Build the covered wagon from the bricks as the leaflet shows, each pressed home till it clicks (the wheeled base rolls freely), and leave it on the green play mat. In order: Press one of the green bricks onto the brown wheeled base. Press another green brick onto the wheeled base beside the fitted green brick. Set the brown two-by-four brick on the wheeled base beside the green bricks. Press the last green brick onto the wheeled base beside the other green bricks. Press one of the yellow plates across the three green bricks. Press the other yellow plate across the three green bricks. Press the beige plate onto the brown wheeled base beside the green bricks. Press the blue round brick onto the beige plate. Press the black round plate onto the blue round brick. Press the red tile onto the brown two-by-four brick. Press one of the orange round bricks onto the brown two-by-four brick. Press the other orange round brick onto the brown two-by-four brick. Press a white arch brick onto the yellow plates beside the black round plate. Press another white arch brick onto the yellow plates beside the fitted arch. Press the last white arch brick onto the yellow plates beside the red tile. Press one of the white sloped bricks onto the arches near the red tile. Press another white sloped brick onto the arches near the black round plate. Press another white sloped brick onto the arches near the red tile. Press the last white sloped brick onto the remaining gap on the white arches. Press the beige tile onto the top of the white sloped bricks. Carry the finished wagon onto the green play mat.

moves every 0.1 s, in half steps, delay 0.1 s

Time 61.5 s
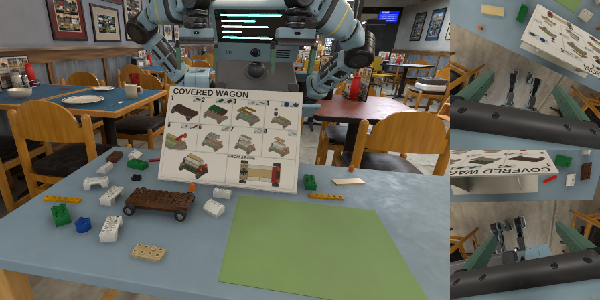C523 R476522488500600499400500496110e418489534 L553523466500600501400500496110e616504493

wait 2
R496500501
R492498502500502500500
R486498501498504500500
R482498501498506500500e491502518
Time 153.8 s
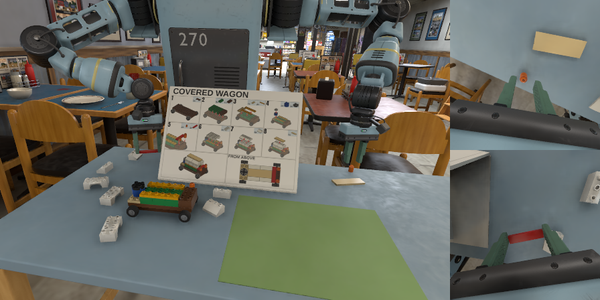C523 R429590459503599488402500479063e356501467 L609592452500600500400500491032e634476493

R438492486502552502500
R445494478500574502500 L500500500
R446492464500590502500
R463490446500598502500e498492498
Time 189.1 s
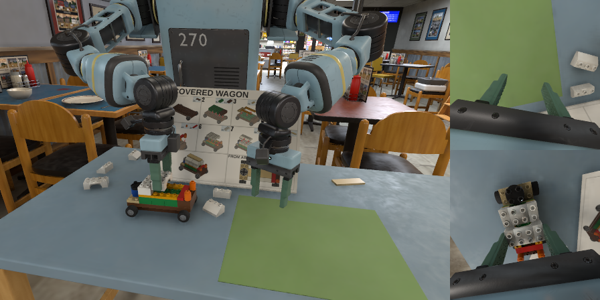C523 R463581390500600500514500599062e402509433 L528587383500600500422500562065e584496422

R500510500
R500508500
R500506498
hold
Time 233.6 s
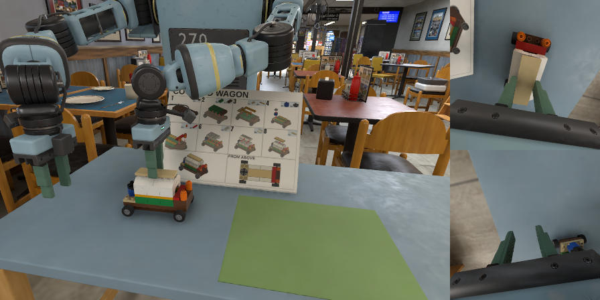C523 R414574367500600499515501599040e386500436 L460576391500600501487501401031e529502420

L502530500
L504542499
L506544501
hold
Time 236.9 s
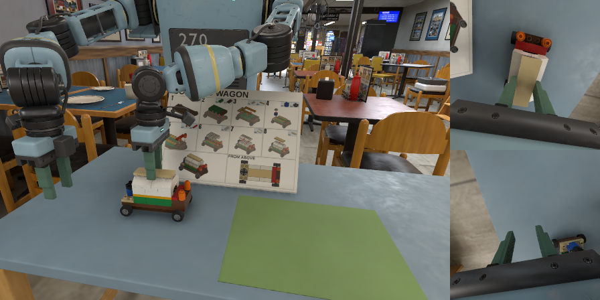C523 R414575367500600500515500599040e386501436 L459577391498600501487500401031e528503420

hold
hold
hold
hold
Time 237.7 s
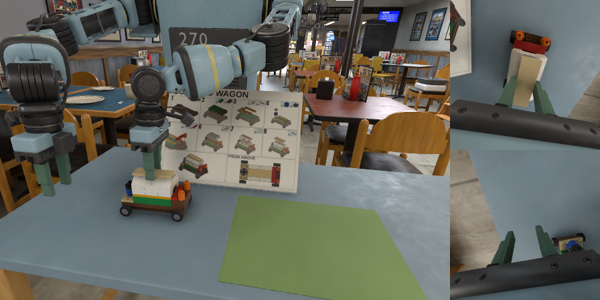C523 R414573368499600499515501599040e386500437 L459577391498600500487500401031e527503421

R498502492 L499504494500500500500
L499504494500500500500
hold
hold
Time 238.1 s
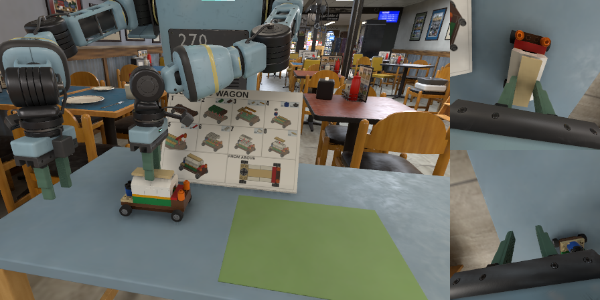C523 R413574366500600499515501599040e386501436 L458577391498600502487502401031e528503420

hold
hold
L508504498
L513500502
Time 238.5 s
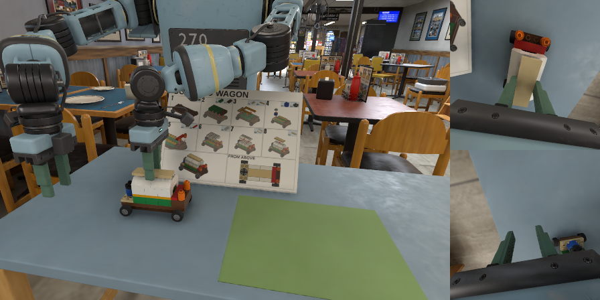C523 R413573367500600499515501599040e386500437 L458577391498600501487501401031e528503420

L511496502
L504490501500500500510
hold
hold
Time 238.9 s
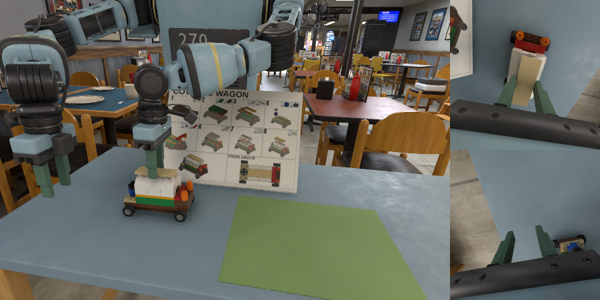C523 R414573367500600499515501599040e386500436 L460575391498600500487500401040e531502419

L500502502
hold
L493502497500500498500
L489502494497500496500
L491500496
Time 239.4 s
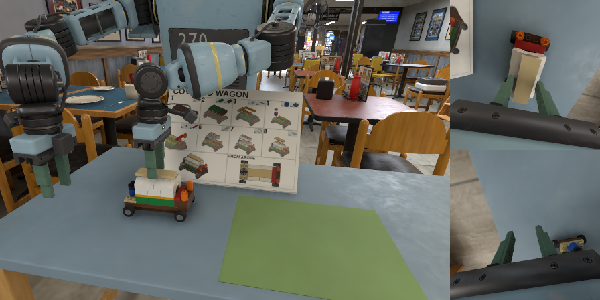C523 R414574367499600499515501599040e386500437 L460575391499600500487500401041e530502420

hold
L502504498
L500508500500502500460
hold
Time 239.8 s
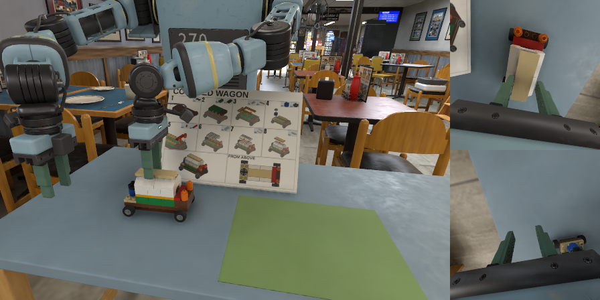C523 R414574367499600499515501599040e386500436 L459576390500600499487499401041e528502420

L500502502500500500500
hold
hold
L500494500
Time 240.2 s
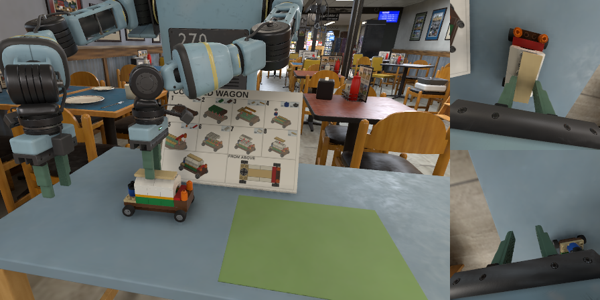C523 R413574367500600499515501599040e386500436 L459576390500600499486499401031e528502420

L500488500
L500490500
hold
hold
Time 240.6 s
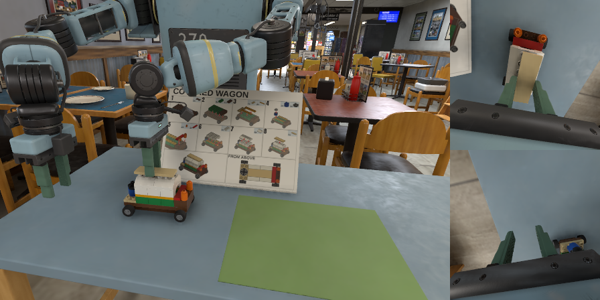C523 R413574367500600499515501599040e386500437 L459574390500600499486499401031e528501420

L505502507500498500500
L509502515
L508506511
L503508504
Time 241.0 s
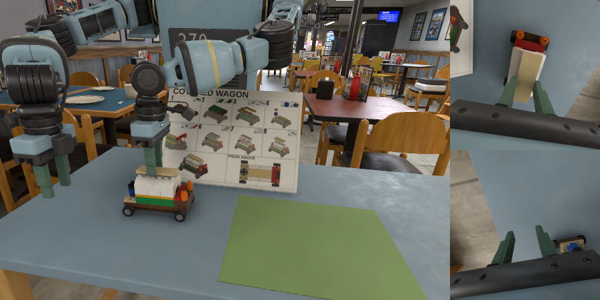C523 R414574367500600499515501599040e386500436 L460574392500600499487499401031e530501419

L500510500
L500508500
L500506498
L500504498
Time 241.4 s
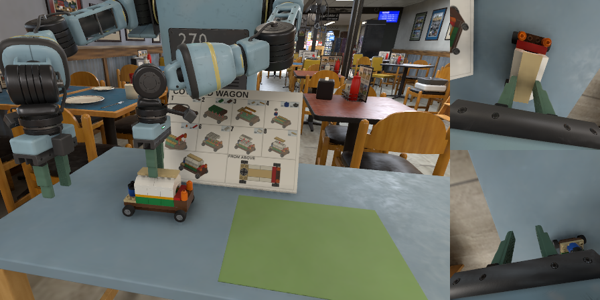C523 R413574367500600499515501599040e386500437 L460576392500600499487499401031e530502420

L499504496
hold
hold
L502506502
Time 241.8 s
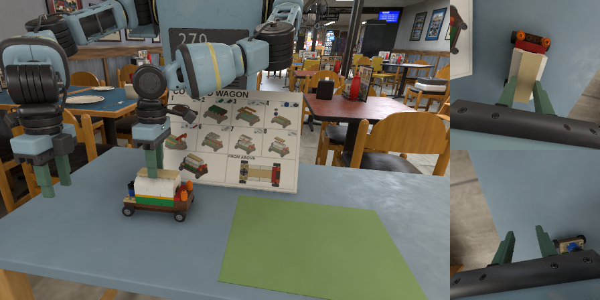C523 R413574367500600499515501599040e386500437 L460576391500600499487499401031e530502420

L502512502
L500520502
L500532500
L502544500
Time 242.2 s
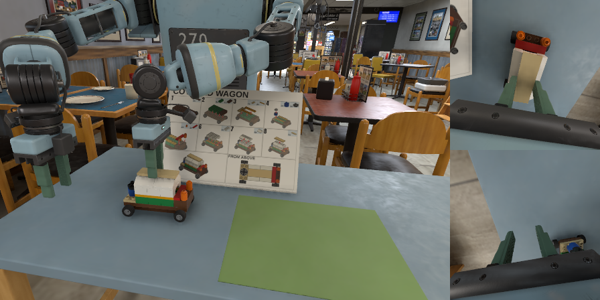C523 R414574367499600499515501599040e386500437 L460576391500600498487498401031e529502420

L506546501
hold
hold
hold
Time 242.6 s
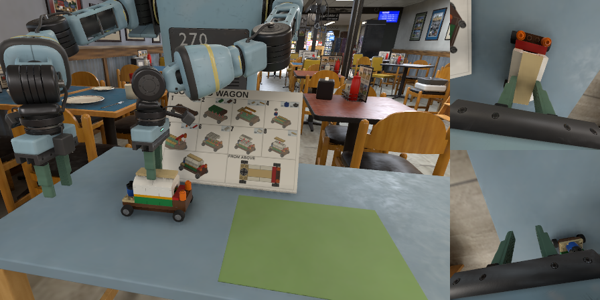C523 R414574367499600499515501599040e386501437 L459577391499600499487499401031e528503420

L508520500
L508504500500498498510
L504500501500498498509
hold
